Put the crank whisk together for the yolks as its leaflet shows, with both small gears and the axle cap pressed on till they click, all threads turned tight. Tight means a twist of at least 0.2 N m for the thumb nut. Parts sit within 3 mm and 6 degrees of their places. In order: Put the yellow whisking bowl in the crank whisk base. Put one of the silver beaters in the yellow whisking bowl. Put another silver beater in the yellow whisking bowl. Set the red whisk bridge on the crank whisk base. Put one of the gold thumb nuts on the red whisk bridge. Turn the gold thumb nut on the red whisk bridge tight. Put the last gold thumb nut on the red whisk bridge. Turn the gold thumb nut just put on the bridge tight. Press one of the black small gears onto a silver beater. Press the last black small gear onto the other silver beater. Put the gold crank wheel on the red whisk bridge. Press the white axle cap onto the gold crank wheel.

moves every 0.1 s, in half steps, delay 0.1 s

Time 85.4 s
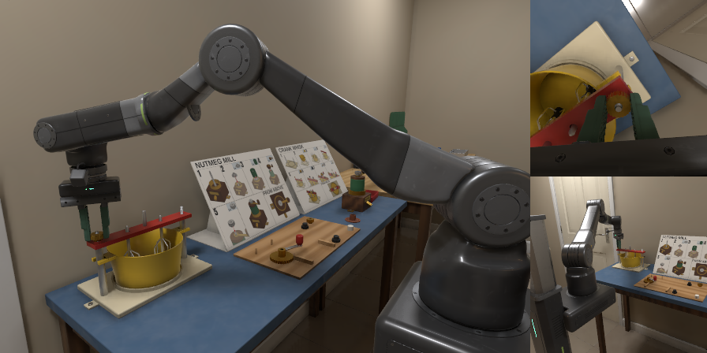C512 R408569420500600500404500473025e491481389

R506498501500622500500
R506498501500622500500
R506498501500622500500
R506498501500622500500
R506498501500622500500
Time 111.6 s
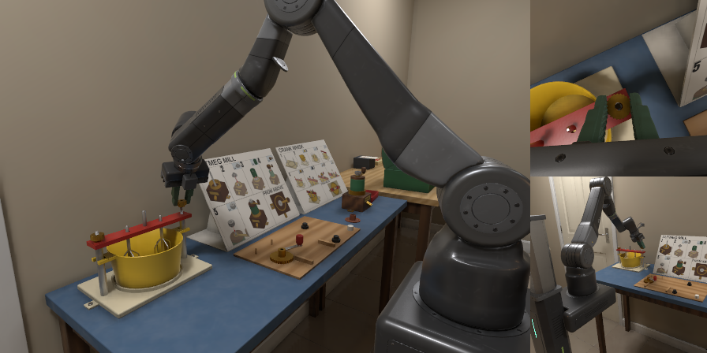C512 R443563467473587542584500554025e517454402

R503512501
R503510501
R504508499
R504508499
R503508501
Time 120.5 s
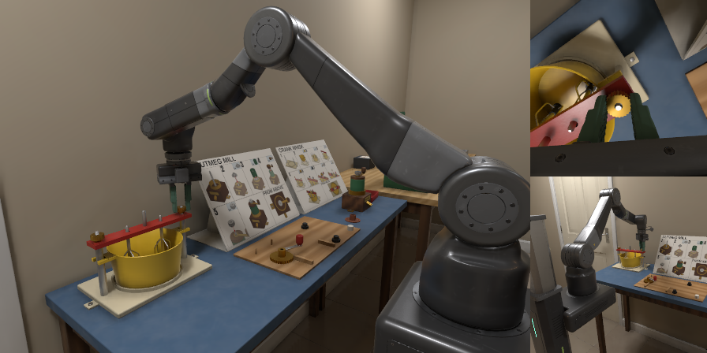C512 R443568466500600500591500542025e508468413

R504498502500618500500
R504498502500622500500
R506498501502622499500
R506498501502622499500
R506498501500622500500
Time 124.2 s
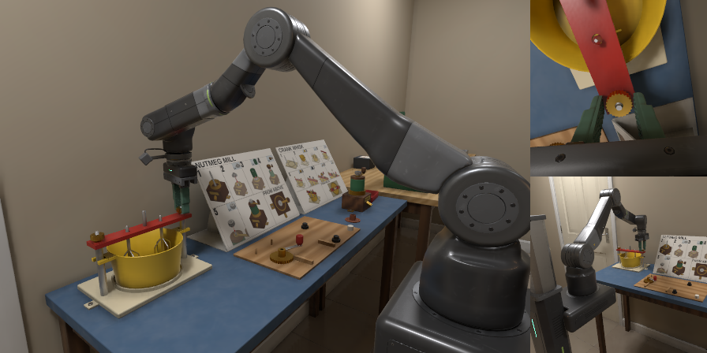C512 R444569466500600500428500569033e508469413

R503498501500378500500
R503498501500378500500
R502498499500380500500
R502498499500380500500
R502498499500378500500
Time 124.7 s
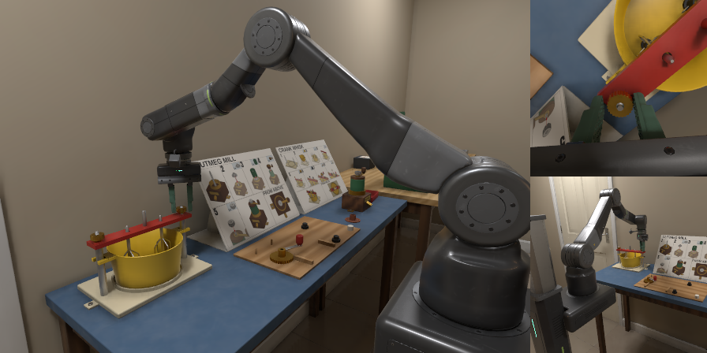C512 R444569466500600500406500465033e508468413

R503498501500378500500
R503500501500380500500
R502500499500380500500
R502498499500378500500
R502498499502378499500
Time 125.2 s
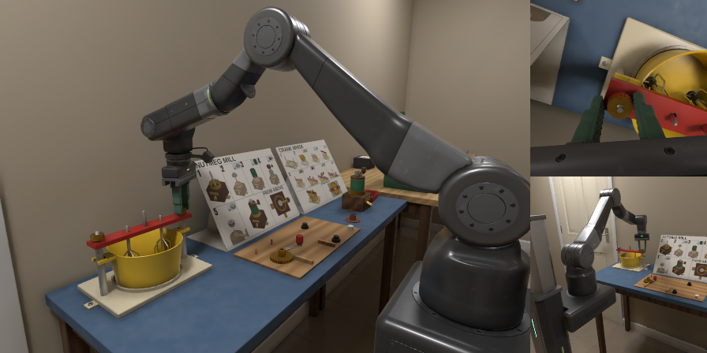C512 R444569466500600500490500400033e508468413

R502498499502380499500
R502498499500380500500
R502498499500378500500
R503498501500378500500
R502498499500380500500
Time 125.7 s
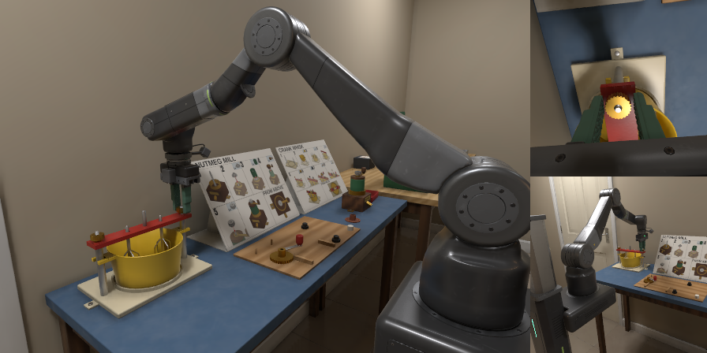C512 R443569466500600501586500448033e508468413

R502498499500380500500
R502498499500386500468
R502498499498428501500
R503498501498474501500
hold
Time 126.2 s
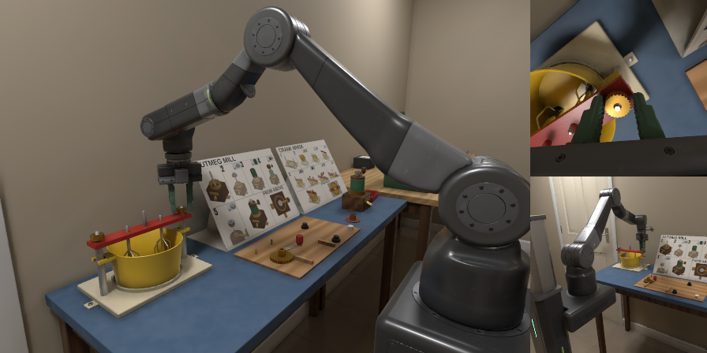C512 R443569466500600500591500542033e508468413

hold
hold
R504498499502508499500
R504498499502550499500
R504498499500596500500
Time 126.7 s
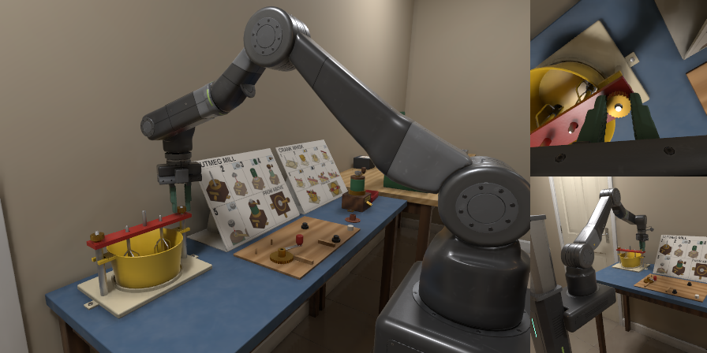C512 R443569466499600500592501538025e508468413

R506498501500618500500
R506498501500622500500
R506498501500624500500
R506498501500624500500
R506500501500624500500
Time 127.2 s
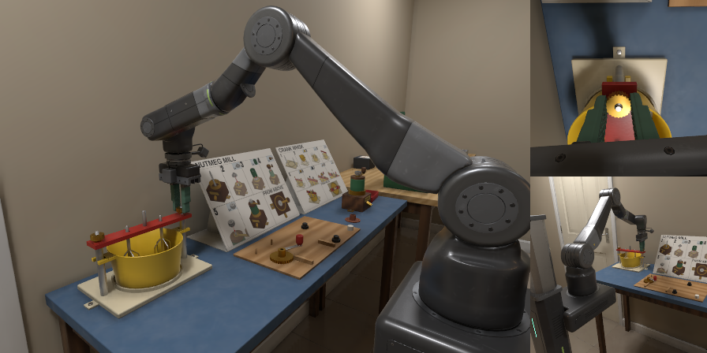C512 R443569466499600501578501437025e508468413

R506500501500624500500
R506500501499624498500
R506500501499624498500
R506500501500624500500
R506500501500622500500
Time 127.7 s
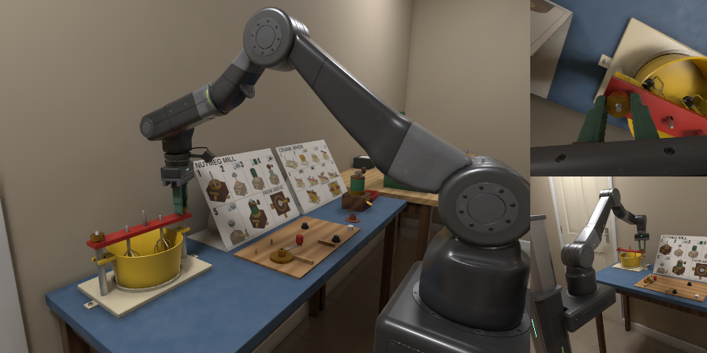C512 R443569466500600500477500403025e508469413

R506500501500622500500
R506500501500624500500
R504500499500624500500
R504500499500624500500
R504500499500624500500
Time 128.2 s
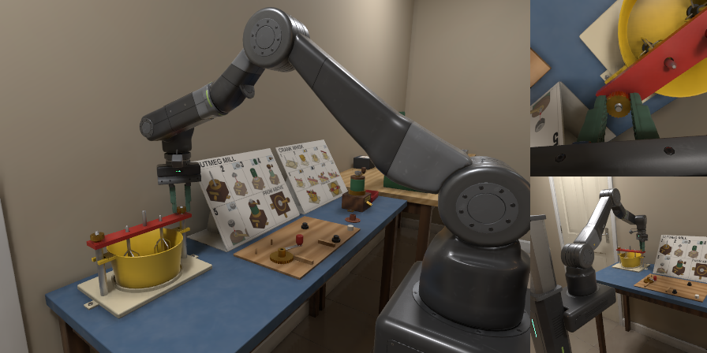C512 R443569466500600500402500478025e508469413

R506500501500624500500
R506500501498624501500
R506500501500624500500
R504500499500624500500
R504500499500622500500
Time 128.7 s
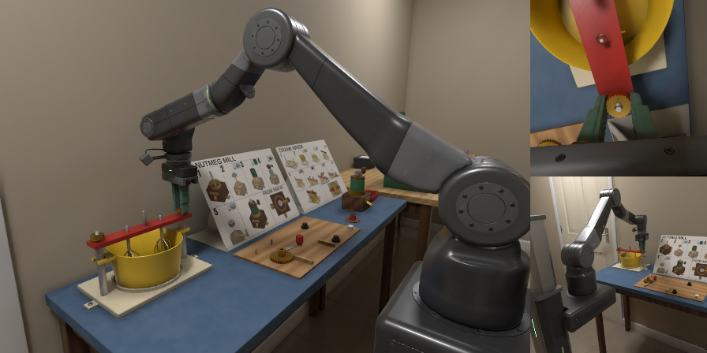C512 R443569466500600499438500579025e508469414

R504500499500622500500
R504500499500616500510
R504500499500574500507
R504498499500528500500
hold
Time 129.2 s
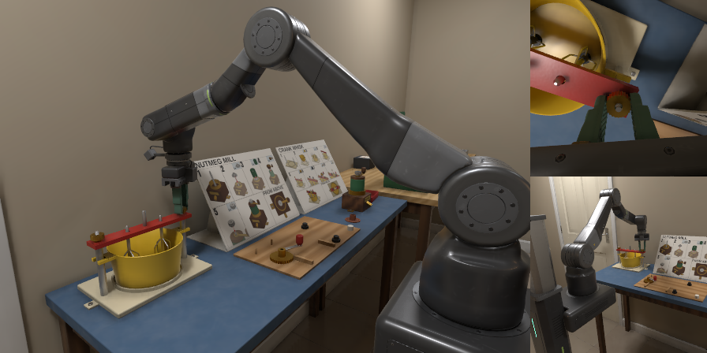C512 R443569466499600500520500598025e508468413

R503498501500502500500
hold
hold
hold
R503500498500450500500
R503500498500400500500
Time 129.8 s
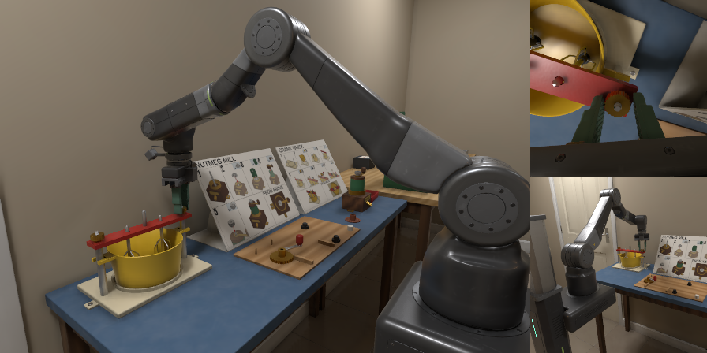C512 R443569466500600500522500598032e508469414

R502498499500382500500
R503498501500380500500
R503498501500378500500
R503498501500378500500
R502498499500380500500
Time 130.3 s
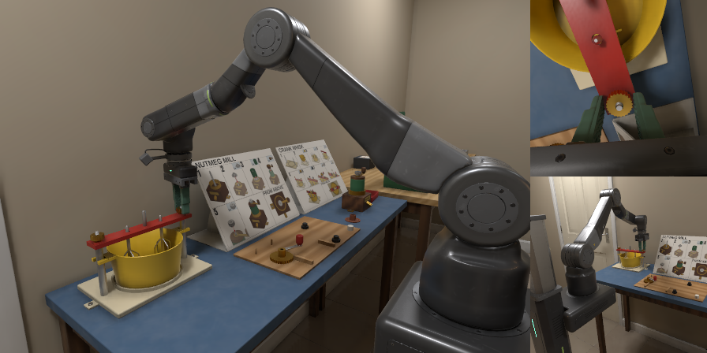C512 R444569466500600500428500569032e508469414

R502498499500380500500
R502498499500378500500
R502498499500378500500
R502498499500380500500
R502498499500380500500
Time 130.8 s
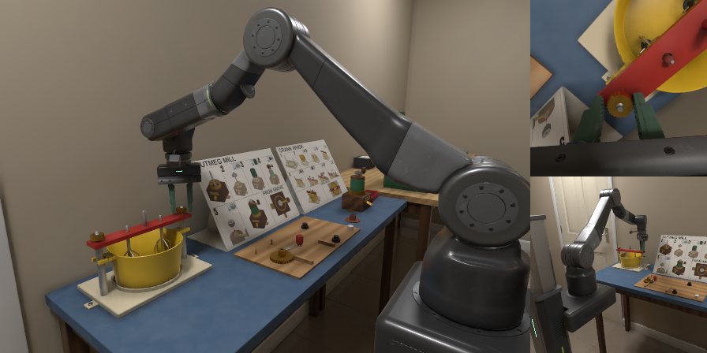C512 R444569466500600500406500465032e508469413

R503498501500378500500
R503500501500378500500
R503500501500380500500
R502498499500380500500
R502498499500378500500
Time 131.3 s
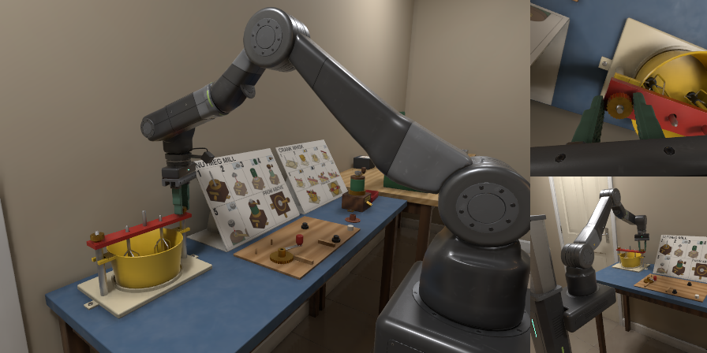C512 R444569466500600500490500400032e508469413

R502498499500378500500
R502498499500380500500
R502498499501380502500
R502498499501378502500
R502498499500378500500
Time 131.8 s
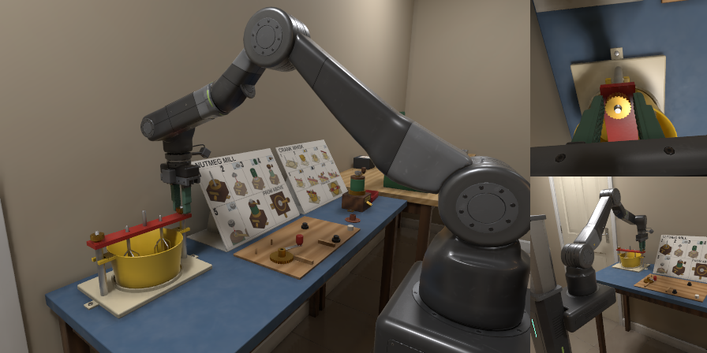C512 R444569466500600500585500448032e508468413

R502498499500380500500
R502498499500388500468
R503498501500428500500
hold
R504500499500496500500
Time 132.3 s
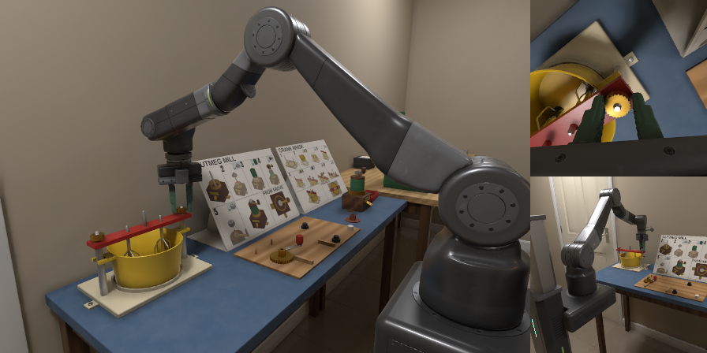C512 R443569466500600500591500542026e508468413

R504500499500508500500
R504500499500550500500
R504500499500596500500
R506500501500618500500
R506500501500624500500
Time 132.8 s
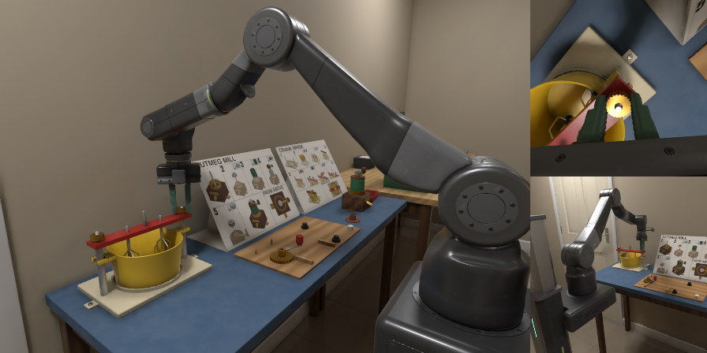C512 R443569466500600500599500510025e508468413

R506500501500624500500
R506500501500624500500
R506500501500624500500
R506500501500624500500
R506500501500624500500
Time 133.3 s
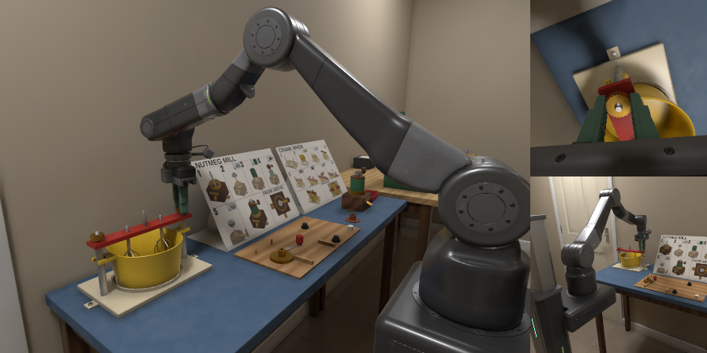C512 R443569466500600500553500415025e508468413

R506500501500624500500
R506500501500624500500
R506500501500624500500
R506500501499624498500
R506500501499624498500
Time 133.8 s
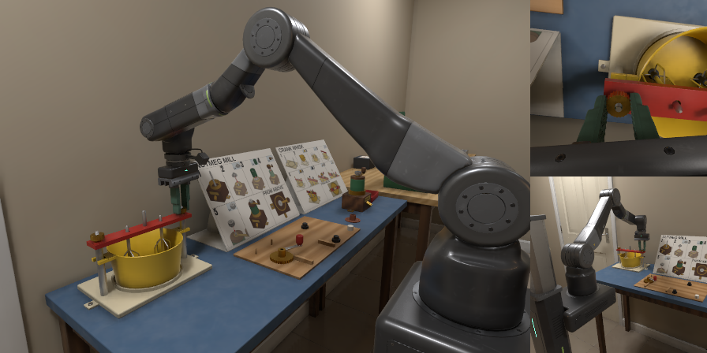C512 R443569466500600500447500415025e508469413

R504500499500624500500
R504500499500624500500
R504500499500624500500
R504500499500624500500
R504500499500624500500
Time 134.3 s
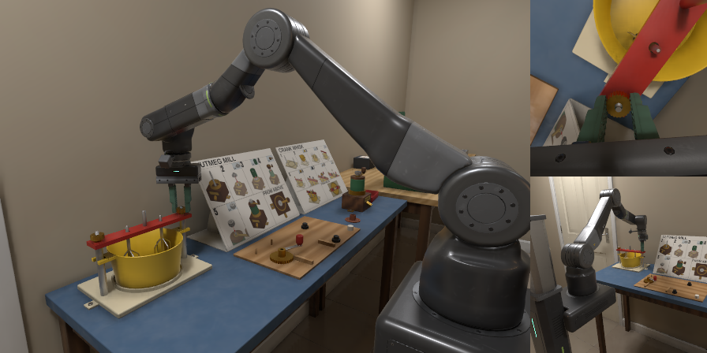C512 R443569466500600500401500511025e508469413

R504500499500624500500
R504500499500624500500
R504500499500624500500
R504500499500624500500
R504500499500616500510
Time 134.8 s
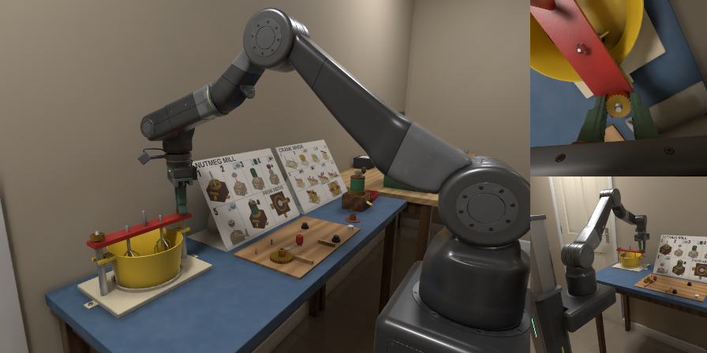C512 R443569466500600500467500594025e508469414

R504500499500574500507
R504500499500530500500
hold
hold
hold
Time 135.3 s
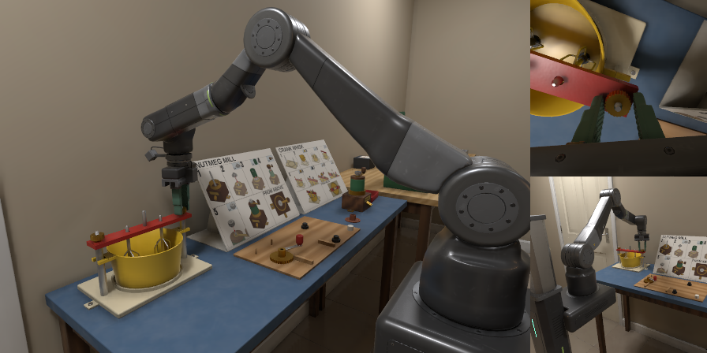C512 R444569466500600500522500598032e508469414

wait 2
R502498499500450500500
R503498501500400500500
R503498501500380500500
R502498499500380500500
R502498499500380500500
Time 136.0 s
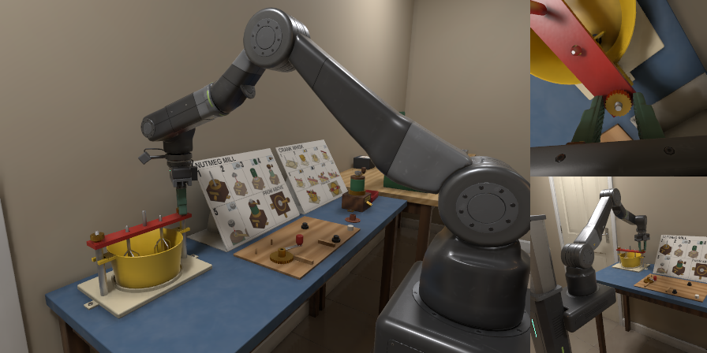C512 R444569466500600500455500589032e508469414

R502498499500378500500
R503498501500378500500
R502500499500380500500
R502500499500380500500
R502498499500378500500
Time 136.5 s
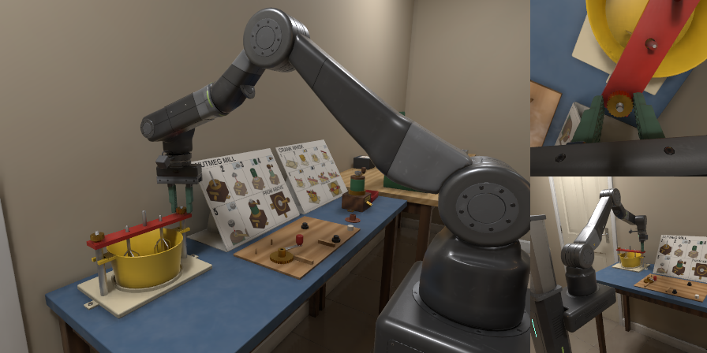C512 R444569466500600500400500498032e508469413

R503498501500378500500
R503498501500380500500
R502498499500380500500
R502498499500378500500
R502498499500378500500
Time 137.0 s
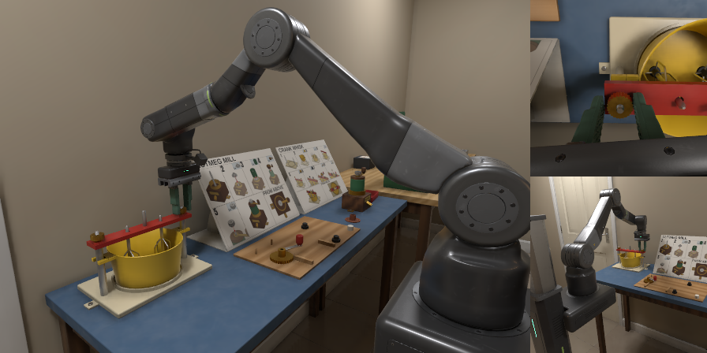C512 R444569466500600500458500409032e508469413

R502498499500380500500
R502498499500380500500
R502498499500378500500
R503498501500378500500
R503498501500380500500
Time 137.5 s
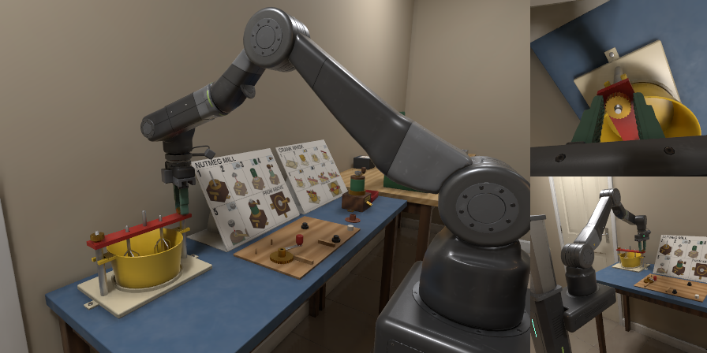C512 R443569466500600500564500423032e508469413

R502500499501380502500
R502500499501378502500
R502498499500378500500
R502496499500388500468
R502498499500430500500
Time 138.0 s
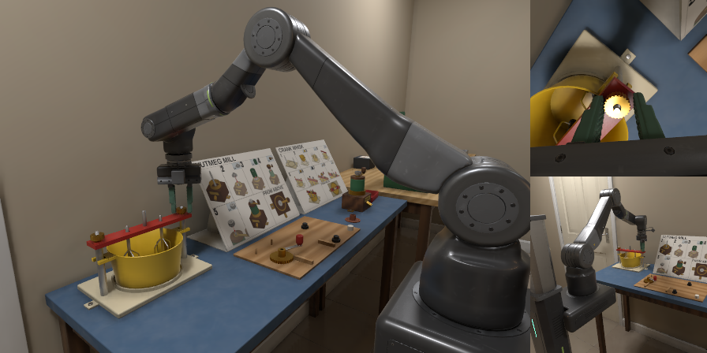C512 R443569466500600500597500523032e508469413

R502498499500474500500
hold
hold
hold
R504498499501508502500
R504498499500550500500
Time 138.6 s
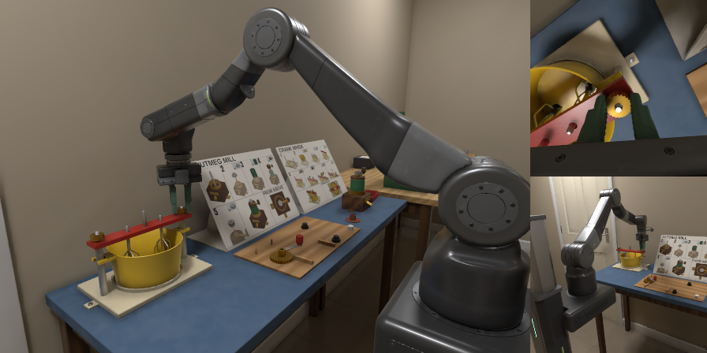C512 R443569466500600500590500543025e508469413

R504500499500596500500
R506500501500618500500
R506500501500622500500
R506500501500622500500
R506500501500622500500
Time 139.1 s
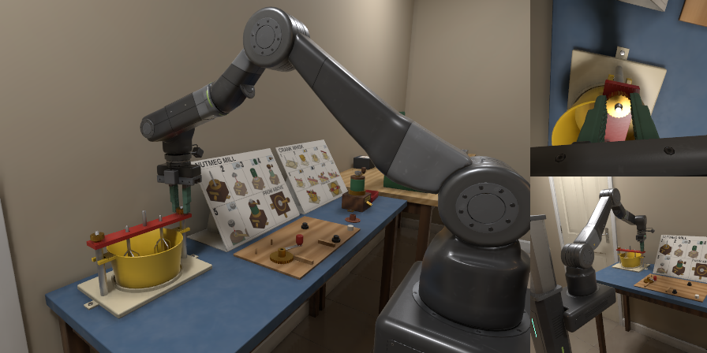C512 R443569466500600500590500456025e508469413

R506500501500622500500
R506500501500624500500
R506500501500624500500
R506500501500624500500
R506500501500622500500
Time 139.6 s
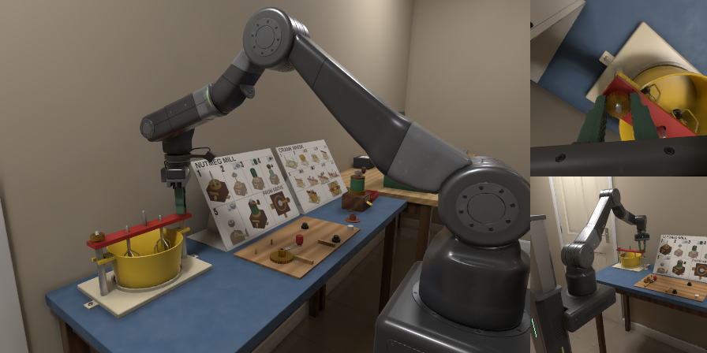C512 R443569466500600500499500400025e508469413

R506500501499622498500
R506500501499624498500
R506500501500624500500
R504500499500622500500
R504500499500622500500
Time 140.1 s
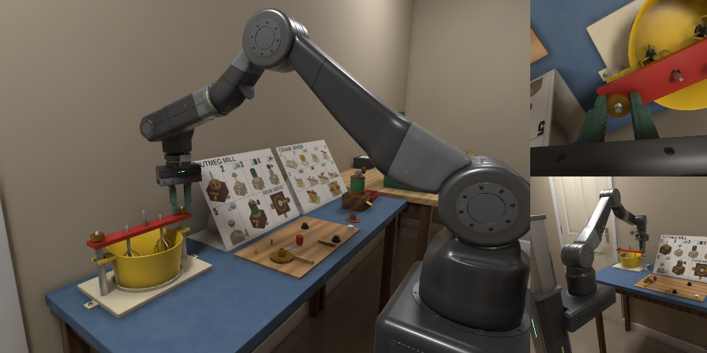C512 R443570466500600500410500457025e507469413

R504500499500624500500
R504500499500624500500
R504500499500622500500
R504500499500624500500
R504498499500626500500
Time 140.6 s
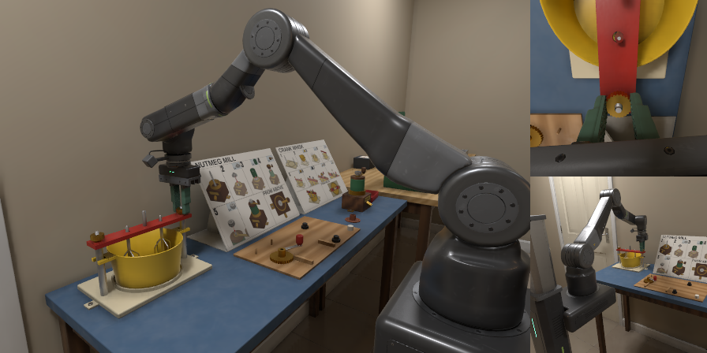C512 R443570466500600500421500562026e508469414

R504498499500624500500
R502498499500624500500
R502498499500616500500
R502498499500572500500
R503498501500528500500
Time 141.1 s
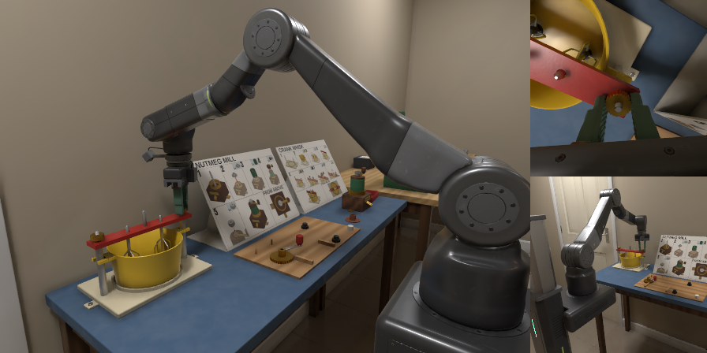C512 R443570466500600500516500599026e508469414

hold
hold
R501498502501502502510
R501498502501502502509
hold
hold
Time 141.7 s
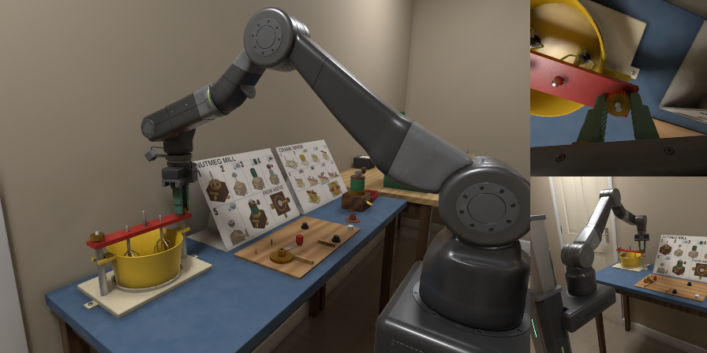C512 R444570466500600500522500598025e508469414

hold
hold
hold
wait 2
R503484498
R503468498
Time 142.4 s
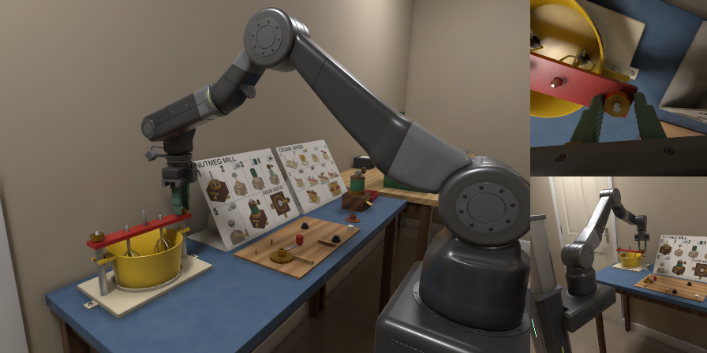C512 R443570466499600500522500598034e508469414

R506458501
R512458507501502502500
R534462523503506508500
R560468539508508516500
R581474557518512527500
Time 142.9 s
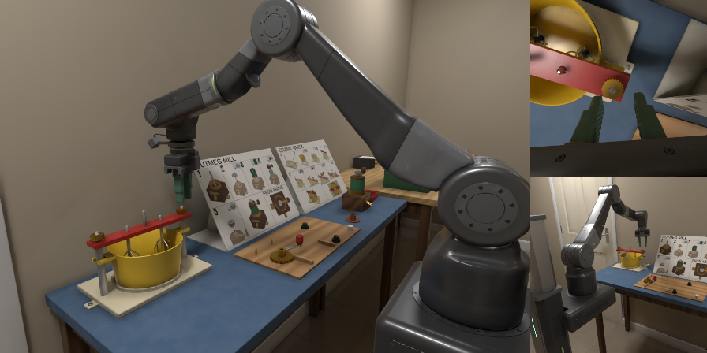C512 R447560468497600501524500597034e513463413

R592478566527516533500
R600484570528516532500
R603488571528516527500
R604492573524516518500
R606496569518514509500
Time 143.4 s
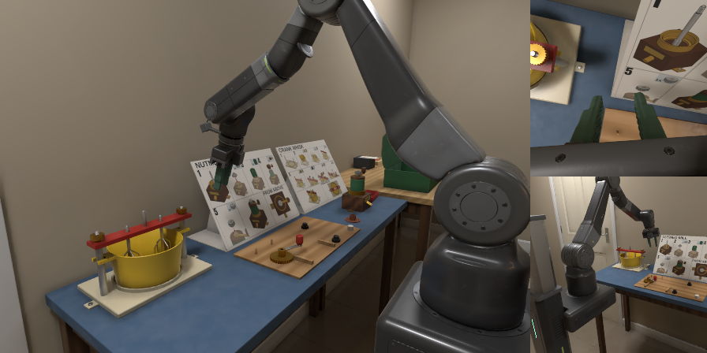C512 R471556486473593524538487592034e534446413

R608500568512512504500
R608502568507514500500
R609506567504514499500
R608510565503514498500
R607518563502512499500
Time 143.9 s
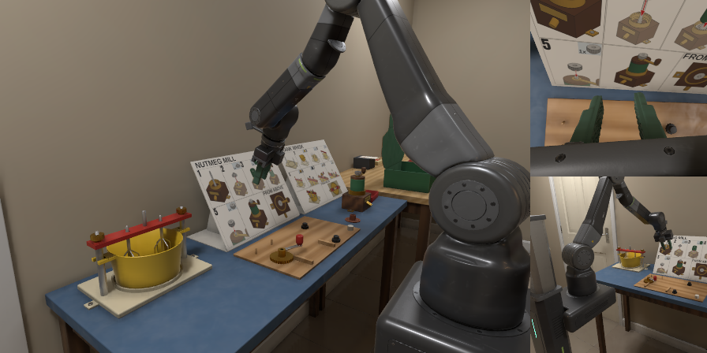C512 R499556504473589537550480584034e546443419

R603528561500512500500
R599542559495512503500
R590558553491510508500
R578576544489506517500
R561590534488502522500
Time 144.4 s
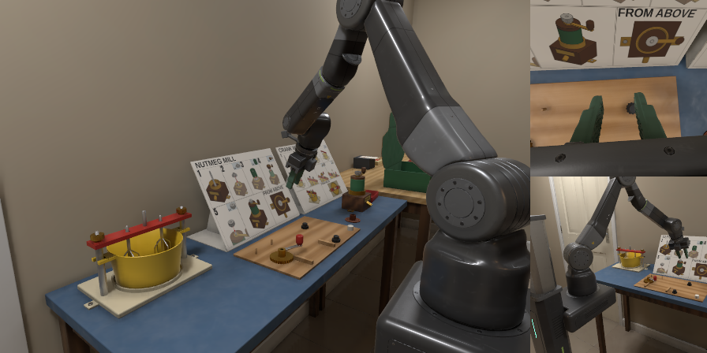C512 R526566521474589537559485579034e555449434

R539594522490500521500
R522588512494498516500
R508568502498498508500
R503544498501498504500
R501518497
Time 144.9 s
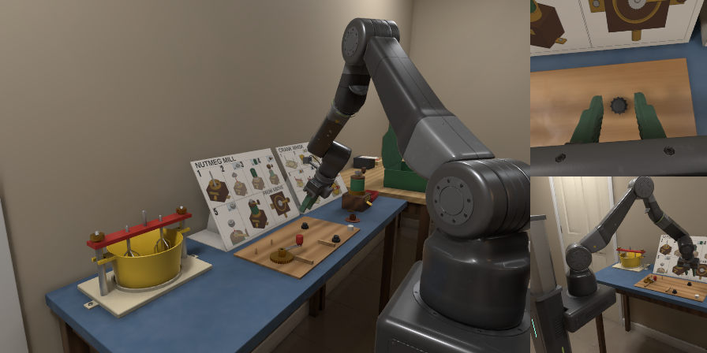C512 R536589527461587530560500580034e562463452

R502504499
hold
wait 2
R499498496
R497498495
hold
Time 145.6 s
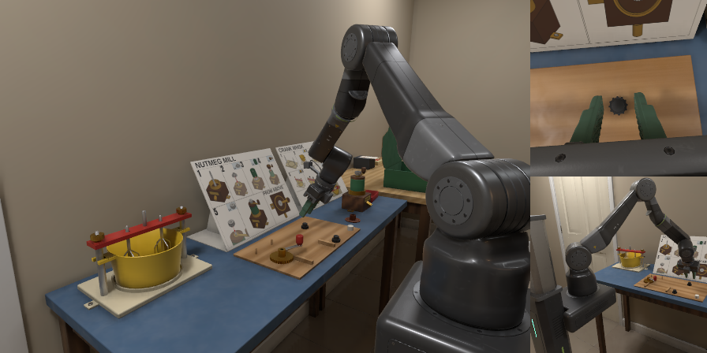C512 R536592527460587530560500580034e562465454

hold
R501496497
hold
R501498497
R501506497
R499516498500502500500
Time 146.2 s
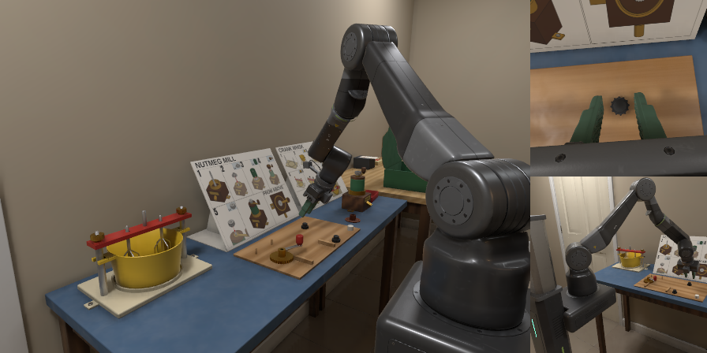C512 R536592526460587530560500580034e562465453

R499528498
R499534498
R501530497
R501522497
hold
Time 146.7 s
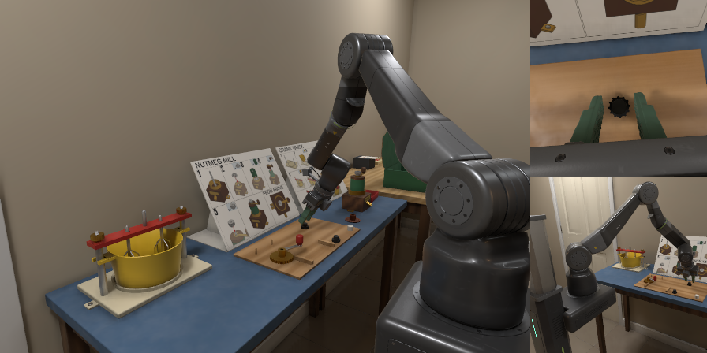C512 R535599527460587530561500580034e561469457

R501502497
hold
R501498497500500500466
hold
hold
hold
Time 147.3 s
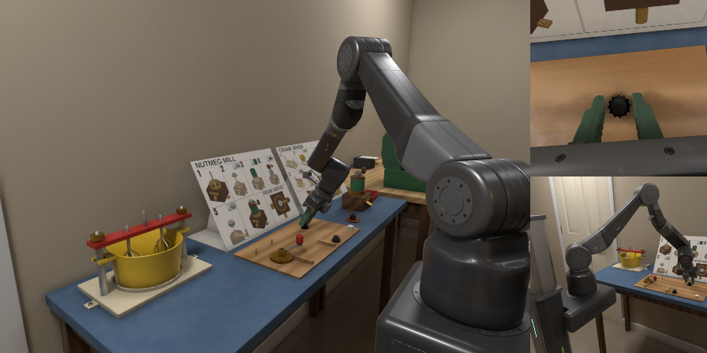C512 R535601526460587530561500580019e560471458

hold
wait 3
R501484497
R499468498
R496462493
R488464486500498500500
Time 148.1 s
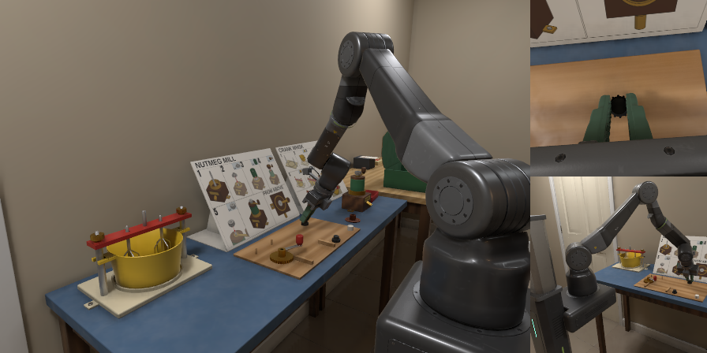C512 R535597526460587530561500580017e561468456

R469460472500492500500
R448454458500488500500
R428450442500484500500
R415448430500482500500
R410450423500480500500
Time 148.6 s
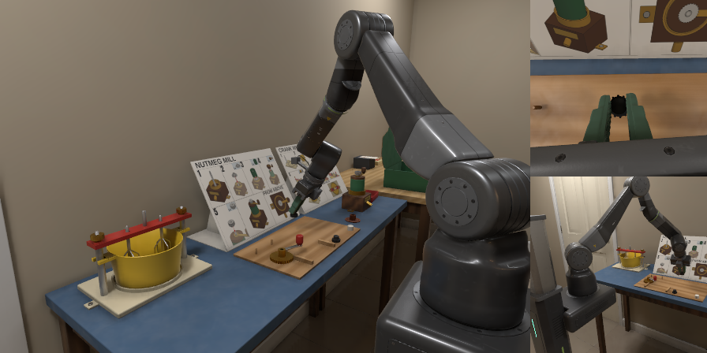C512 R522585516457587526552500585017e556460447

R407452422500478500500
R407452422500478500500
R407454422498478501500
R407454422498478501500
R406456423500478500500
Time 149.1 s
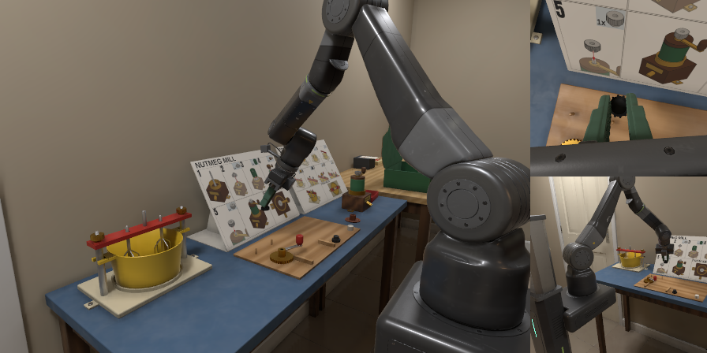C512 R497573496453587517535500594017e547450431

R406456421500478500500
R406458421499478503500
R409458421499478503500
R409458421500478500500
R406458421500480500500
